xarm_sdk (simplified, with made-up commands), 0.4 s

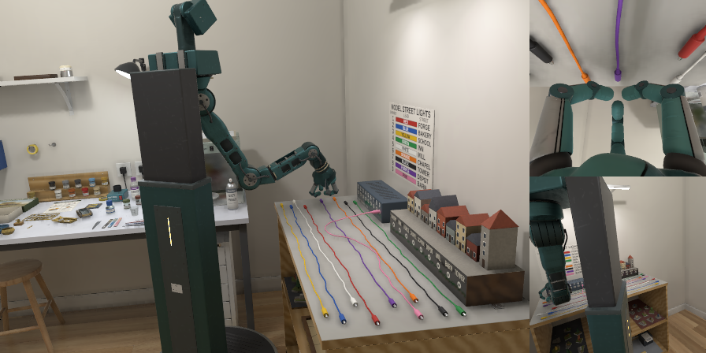R 448 -326 46, 51 30 -81, -9 95 29, 15, tips 0 -16 136, 13 8 136, -13 8 137. Base. Camera -1257 -939 572, 86 45 -24, 45 -89 -7
arm.set_servo_cartesian([448.0, -326.4, 45.8, 160.0, 30.4, 174.7])
arm.set_gripper_position(83)
arm.move_thumb(0.0, -15.7, 136.1)
arm.move_index(13.5, 7.8, 136.4)
arm.move_middle(-13.3, 7.7, 136.7)
base.move(0.0, 0.0, 0.0)

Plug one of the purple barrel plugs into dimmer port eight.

arm.set_servo_cartesian([450.9, -324.3, 8.5, 160.0, 30.4, 175.2])
arm.set_gripper_position(84)
arm.move_thumb(0.0, -15.9, 135.7)
arm.move_index(14.0, 8.2, 135.7)
arm.move_middle(-13.4, 8.1, 136.9)
base.move(0.2, 0.0, 0.0)
